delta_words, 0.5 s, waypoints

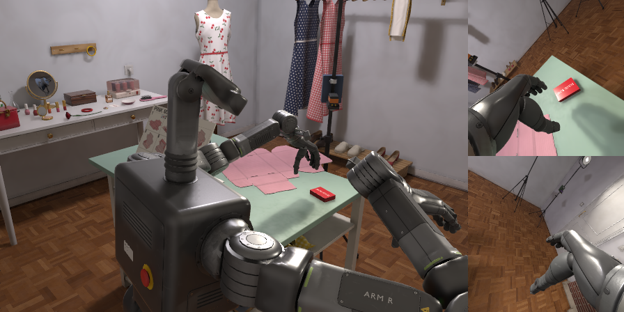R 402 473 729, 25 97 7, 93 -26 25, 96, tips 15 -12 123, 21 106 124, 4 106 125, -13 107 122, -28 104 102. L 272 598 1361, -1 100 -1, -86 -1 -51, 81, tips 15 1 124, 21 -95 126, 4 -94 125, -12 -95 122, -27 -94 108. Base. Camera 1516, 0 37 93, 100 0 0

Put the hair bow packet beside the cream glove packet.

R near 1 tipaway 0t500500500 L right 44 away 17 cw 1 open 1i500500500m500500500r500500500l499498499 B500500500
